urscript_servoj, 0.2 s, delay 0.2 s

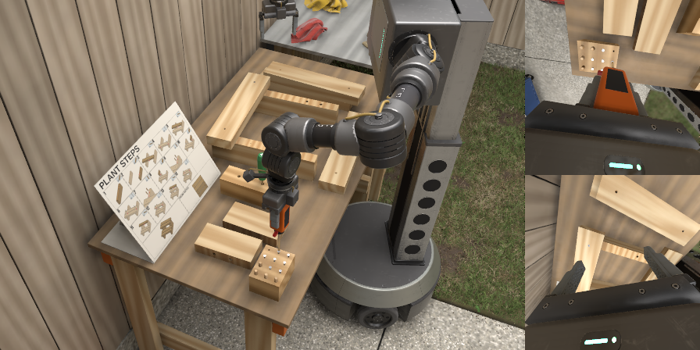R joints 120 43 -118 127 -71 13 68, 431 -289 311, 0 0 -100, -97 -23 0, 106. L joints 118 69 -133 107 -72 5 -83, 422 514 227, 0 0 -100, -47 -88 0, 42. Torso joints 803. Base. Camera 443 1493 1338, 2 -72 -70, -100 -2 0
servoj([2.0877, 0.7430, -2.0672, 2.2214, -1.2423, 0.2212, 1.1888]) # right
rq_move(10) # right
servoj([2.0608, 1.2066, -2.3173, 1.8720, -1.2538, 0.0793, -1.4511]) # left
rq_move(158) # left
set_torso([0.803])
set_base([0.000, 0.000, 0.0000])

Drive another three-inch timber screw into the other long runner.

servoj([2.1211, 1.2142, -2.2920, 1.8877, -1.3262, 0.1132, -1.4451]) # left
rq_move(195) # left
set_base([0.000, 0.000, 0.0004])
